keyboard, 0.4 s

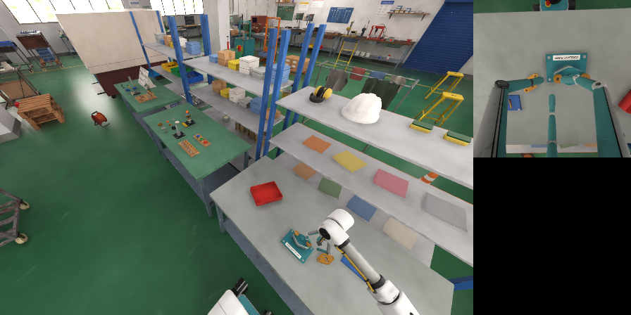R 429 949 277, 0 100 -1, -17 1 99, 42, tips 0 -27 199, 24 13 200, -24 14 200. Base. Camera 1986, 0 71 71, 100 0 0

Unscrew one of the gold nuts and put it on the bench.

> a3 f16 w5
